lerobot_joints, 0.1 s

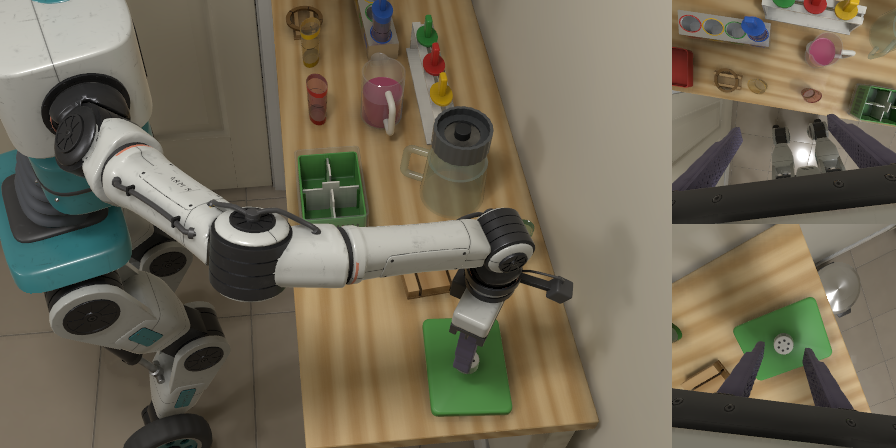R joints -51 112 33 69 -69 77 -136, 447 -583 72, 0 0 -100, -79 -61 0, 58. L joints 127 19 -100 84 -56 97 -116, 436 62 289, 0 0 -100, 0 -100 0, 128. Torso joints 340. Base. Camera 43 -1018 1118, 24 54 -80, 92 -40 0
{"right_j1.pos": -51.0, "right_j2.pos": 112.2, "right_j3.pos": 33.3, "right_j4.pos": 69.1, "right_j5.pos": -69.5, "right_j6.pos": 77.3, "right_j7.pos": -135.9, "right_grip.pos": 45, "left_j1.pos": 126.9, "left_j2.pos": 18.7, "left_j3.pos": -99.5, "left_j4.pos": 83.8, "left_j5.pos": -55.8, "left_j6.pos": 96.8, "left_j7.pos": -115.8, "left_grip.pos": 100, "t1.pos": 339.5, "forward.pos": 0.0, "left.pos": 0.0, "turn_left.pos": 0.0}

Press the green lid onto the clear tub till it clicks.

{"right_j1.pos": -51.2, "right_j2.pos": 112.0, "right_j3.pos": 33.1, "right_j4.pos": 69.6, "right_j5.pos": -69.8, "right_j6.pos": 76.5, "right_j7.pos": -135.7, "right_grip.pos": 45, "left_j1.pos": 126.8, "left_j2.pos": 18.7, "left_j3.pos": -99.5, "left_j4.pos": 83.7, "left_j5.pos": -55.8, "left_j6.pos": 96.8, "left_j7.pos": -115.9, "left_grip.pos": 100, "t1.pos": 339.5, "forward.pos": -0.3, "left.pos": 0.0, "turn_left.pos": 0.0}
